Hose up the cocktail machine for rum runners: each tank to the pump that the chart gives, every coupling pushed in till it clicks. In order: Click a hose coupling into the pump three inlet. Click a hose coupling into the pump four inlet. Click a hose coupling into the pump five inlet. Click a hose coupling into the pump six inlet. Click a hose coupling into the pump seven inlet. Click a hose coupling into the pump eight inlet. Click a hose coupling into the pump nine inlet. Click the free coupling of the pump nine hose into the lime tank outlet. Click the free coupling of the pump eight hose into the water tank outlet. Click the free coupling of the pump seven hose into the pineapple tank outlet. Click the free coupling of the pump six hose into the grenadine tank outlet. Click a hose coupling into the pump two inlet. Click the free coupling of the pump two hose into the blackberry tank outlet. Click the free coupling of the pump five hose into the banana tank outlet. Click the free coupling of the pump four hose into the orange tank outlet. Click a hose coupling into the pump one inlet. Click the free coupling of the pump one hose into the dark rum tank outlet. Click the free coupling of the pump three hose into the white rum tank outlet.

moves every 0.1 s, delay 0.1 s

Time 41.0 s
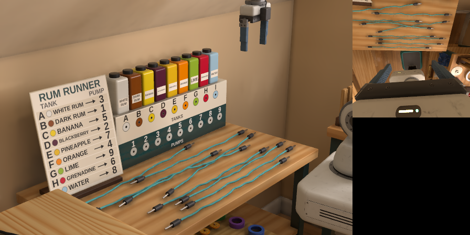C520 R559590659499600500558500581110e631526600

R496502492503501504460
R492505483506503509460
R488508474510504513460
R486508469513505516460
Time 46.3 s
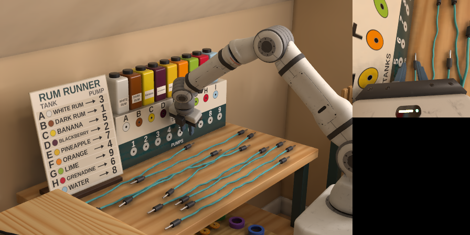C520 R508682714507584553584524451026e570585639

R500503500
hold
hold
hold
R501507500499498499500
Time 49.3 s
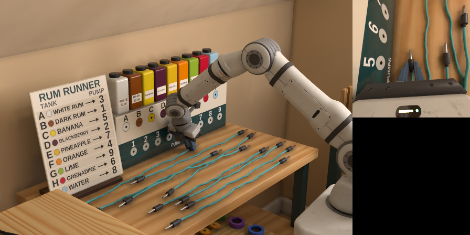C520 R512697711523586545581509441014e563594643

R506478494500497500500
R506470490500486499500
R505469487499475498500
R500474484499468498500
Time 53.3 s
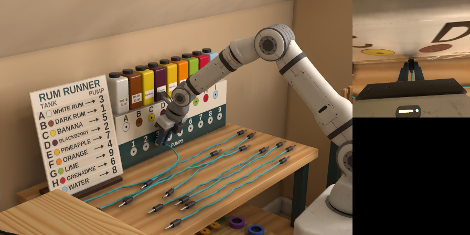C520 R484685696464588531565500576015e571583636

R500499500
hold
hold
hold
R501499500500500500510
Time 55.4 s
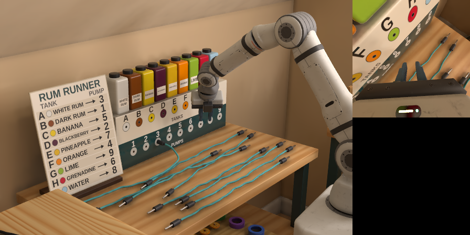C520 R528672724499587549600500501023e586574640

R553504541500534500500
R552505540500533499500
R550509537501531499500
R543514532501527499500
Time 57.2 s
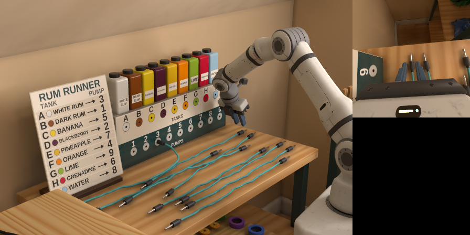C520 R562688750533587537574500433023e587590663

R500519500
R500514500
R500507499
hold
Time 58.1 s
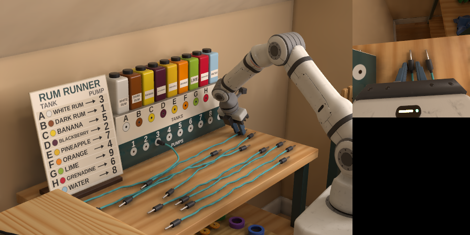C520 R562697750534587537574500433023e585594665

hold
hold
hold
R500498499
R500487499
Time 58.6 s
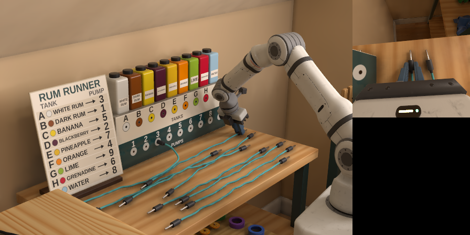C520 R562697750534587537574500433014e585594665

R498475497
R489467488
R478467477
R466477463
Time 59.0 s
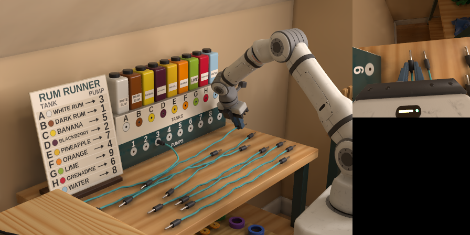C520 R560688748534587537574500433014e586590662

R459488454
R455495450
R455495451500497500500
R460496458500485500500
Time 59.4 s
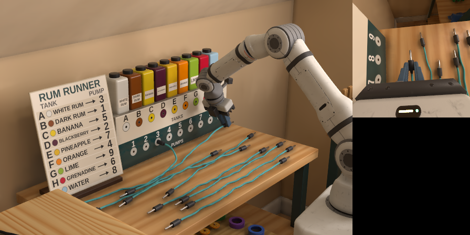C520 R544681730534586537574500433014e580585651

R466496466499472500500
R473497474499464501500
R476497478499461501500
R478497479499461501500
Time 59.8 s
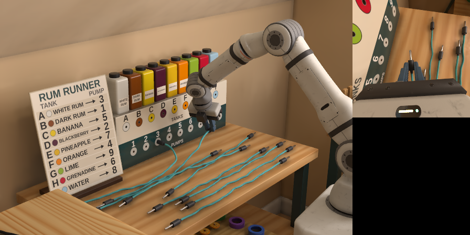C520 R529680715520586547592500462014e579579640

R477496479500461501500
R478496478500461500500
R478496477499462500500
R478498479499464500500
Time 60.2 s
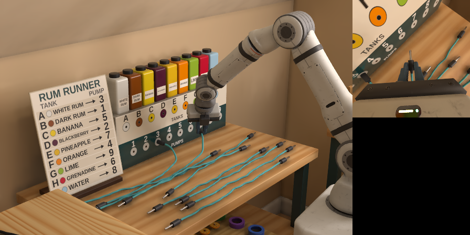C520 R519678706491586550598500518014e584572633

R477500483499465501500
R474506489500469501500
R471513497500474501500
R475517504500483500500
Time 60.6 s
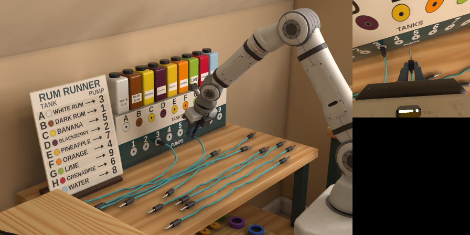C520 R510679699468586539578500563014e586571632

R484515507500492500500
R493509505
hold
hold
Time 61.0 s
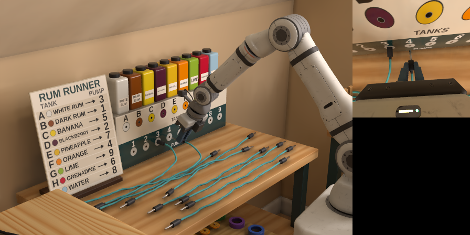C520 R502685701463586534567500575014e581576637

hold
hold
hold
hold
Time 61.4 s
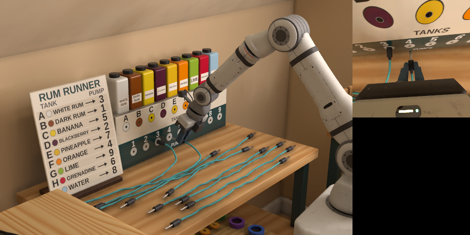C520 R502685701462586534567500575014e581576637

hold
hold
R498499502
R495499504499500499500
R493500506
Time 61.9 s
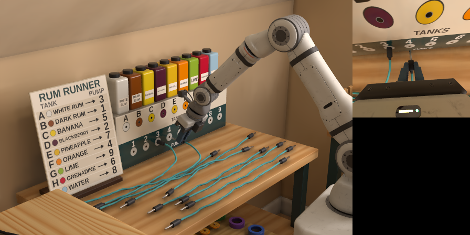C520 R502685701462586534567500575014e581576637

R492500508
R491500509
R490500509
R490500509
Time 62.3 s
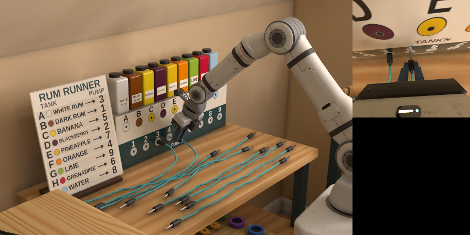C520 R498685704463587533567500575014e579579639

R489499510
R489499510
R487499511
R490500510
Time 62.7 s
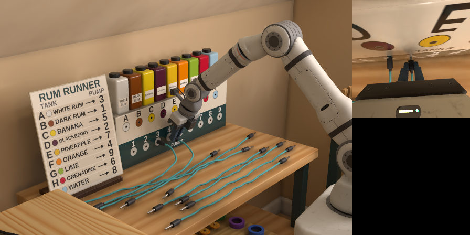C520 R495685706465588532567500575014e576581641

R495500505
R498499502
R501499499
R502499498
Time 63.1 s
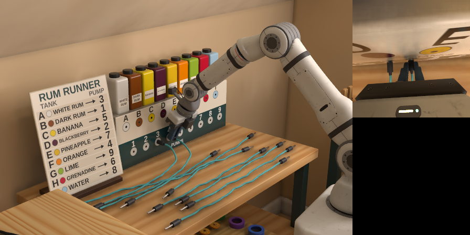C520 R494685708464588532567500575014e576582642

hold
hold
R501499500500500500500
hold
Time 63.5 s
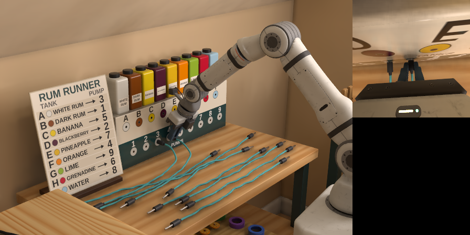C520 R494685708463587533567500575014e576582641

hold
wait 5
R500499500500500500510
R500499500500500500509
hold
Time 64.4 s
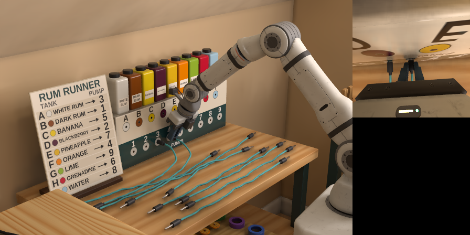C520 R494685708463587533566500575014e576582641

hold
hold
R503492498
R506481495
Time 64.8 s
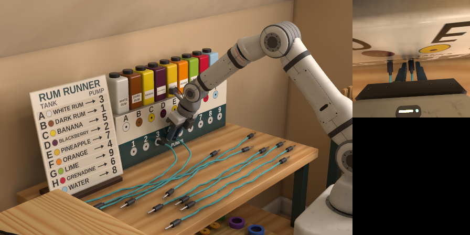C520 R494685708463587533567500575023e577581641

R513472492500507500500
R520471491500518500500
R525477493500528500500
R527487495500534499500
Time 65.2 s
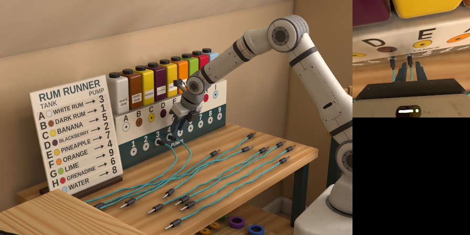C520 R499675705467587537575500566023e581575636

R528495496500537499500
R529500496501539499500
R531502495501540500500
R531504495501540500500
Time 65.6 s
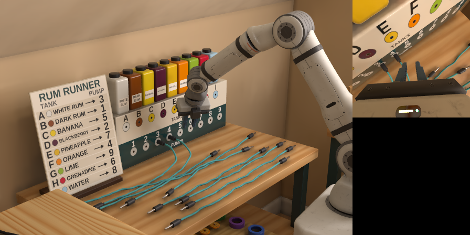C520 R511672703490587548598500521023e583572631

R532507494500540499500
R531509493500540499500
R528514493500538499500
R525521494500533500500
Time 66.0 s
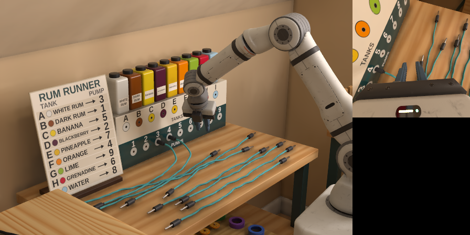C520 R524674701518587546593500464023e580574631

R519525495500524500500
R510522497
R503515499500503499500
R501507500
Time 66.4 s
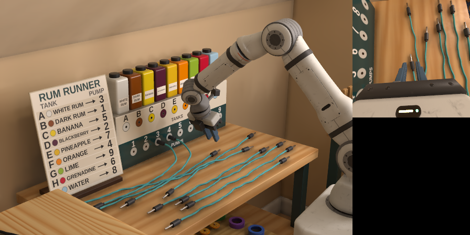C520 R532683699533587537575500434023e576579635

hold
hold
hold
hold
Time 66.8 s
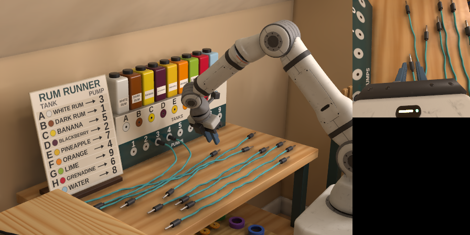C520 R532685699534586537575500434023e575580636

R500507500500497501500
R500515500500494501500
R500521500500493500500
R499521500500494500500
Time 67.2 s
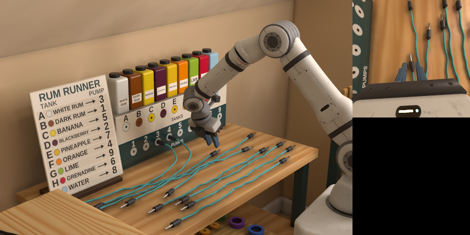C520 R532689699531587539578500438023e574580636

R500519500500496500500
R500514500
R500507500
hold
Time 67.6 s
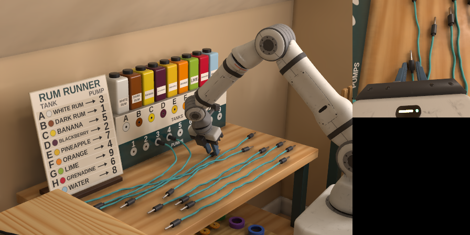C520 R532696699529587541581500442023e572583638

hold
R500500500500500500477
hold
hold
hold
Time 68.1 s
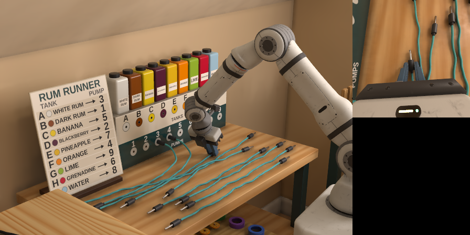C520 R532697699529587541581500442015e572583638

R500497500
R500487500
R500476500500498500500
R498470502500486500500
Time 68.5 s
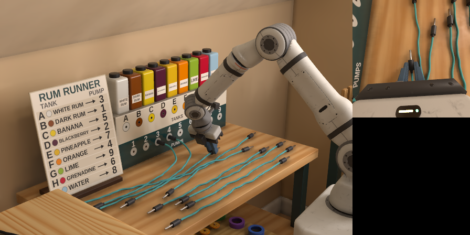C520 R532693699529587541581500442014e572582637

R496469503500473500500
R493472504500466501500
R491477505500464501500
R488482508500463500500
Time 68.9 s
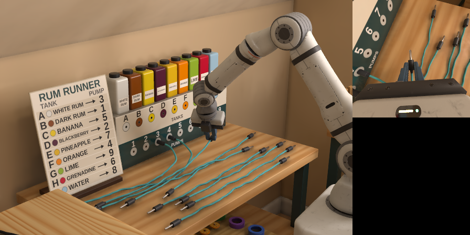C520 R529681700511587549597501477014e582574632

R485486509500462500500
R483491510500463500500
R483496510499464500500
R485500509499468500500
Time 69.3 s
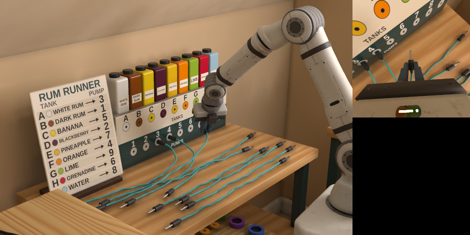C520 R523676704485587548595500531014e589569631

R487502508500473501500
R488504507500475501500
R486510510501478500500
R483518513501482500500
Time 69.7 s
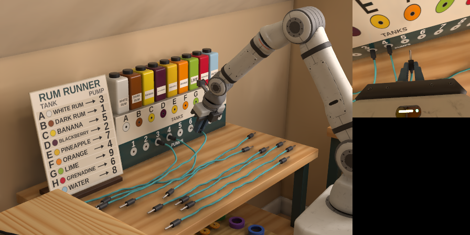C520 R517677707467587538576501565014e591570635

R484519512500489500500
R489515509
R495507504
R499503501
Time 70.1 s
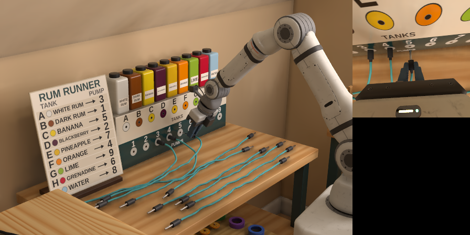C520 R512684712463587533567501574014e586576642

hold
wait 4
R498499502500499499500
R496499504500498499500
R493500506
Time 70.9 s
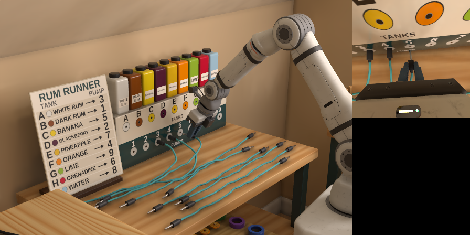C520 R511685712463587533567500574014e585576643

R492500507
R491500508
R490499509
R490500509
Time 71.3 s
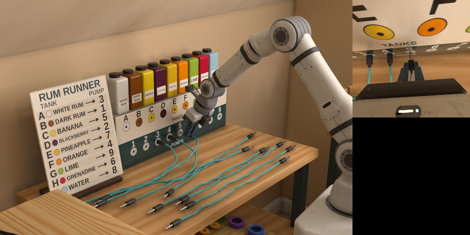C520 R508685715463587533566500575014e583579644

R488500511
R489500510
R487499512
R490500509
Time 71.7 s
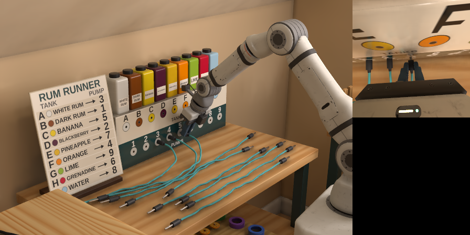C520 R505685718464588532566500575014e581581647

hold
R497499502
R500499500
R501499499
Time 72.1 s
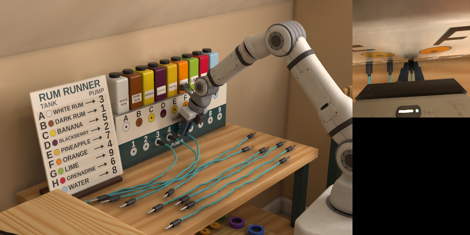C520 R504685719464588532566500575014e581582647

hold
hold
R501499499500500500510
R501499499500500500509
hold
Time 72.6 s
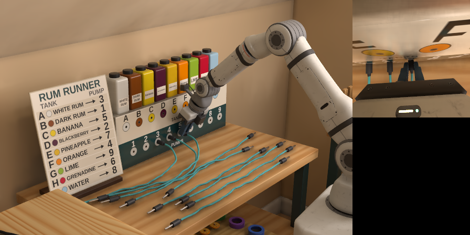C520 R504685719463587533566500575014e581581647

hold
R500498499
R503489498
R507478495500501500500
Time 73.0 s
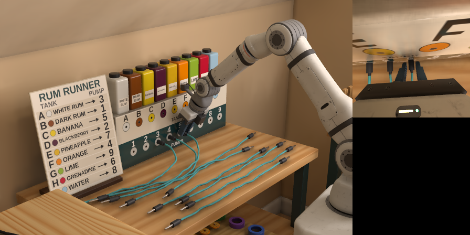C520 R504684719463587533566500575023e581581646

R517470493500509500500
R525470492500519500500
R531478493500527500500
R534489494500531500500
